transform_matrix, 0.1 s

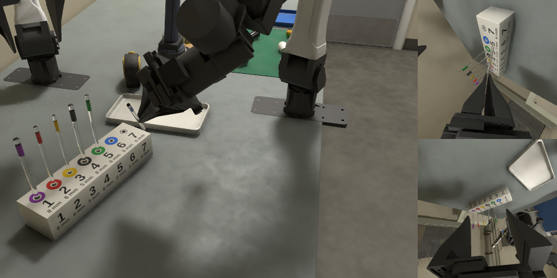R 240 -163 190, 36 41 -84, -77 64 -1, 75. L 335 66 129, 28 -77 -57, 53 62 -58, 4. Camera 823 287 491, -77 -19 -61, -23 97 0
right matrix: -0.533 -0.767 0.358 0.240 -0.649 0.641 0.409 -0.163 -0.543 -0.015 -0.840 0.190; gripper: 0.075
left matrix: -0.802 0.526 0.283 0.335 0.132 0.618 -0.775 0.066 -0.583 -0.584 -0.565 0.129; gripper: 0.004

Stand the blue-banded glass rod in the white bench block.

right matrix: -0.532 -0.768 0.358 0.240 -0.650 0.641 0.409 -0.163 -0.543 -0.015 -0.840 0.190
left matrix: -0.666 0.709 0.233 0.321 0.252 0.507 -0.824 0.048 -0.702 -0.490 -0.516 0.134; gripper: 0.000
